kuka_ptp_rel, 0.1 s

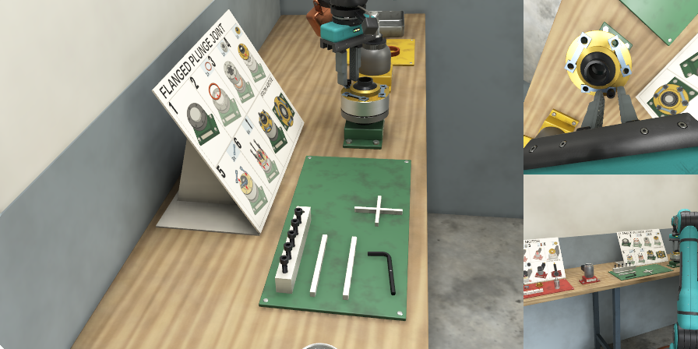R joints 42 19 80 0 81 6, 643 -531 925, 0 0 -100, 75 67 0, 22. Camera 655 687 1427, 13 -85 -51, -99 -11 -8

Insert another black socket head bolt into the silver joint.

PTP_REL {A1 -0.08, A2 -0.06, A3 -0.57, A4 0.00, A5 0.62, A6 0.08}
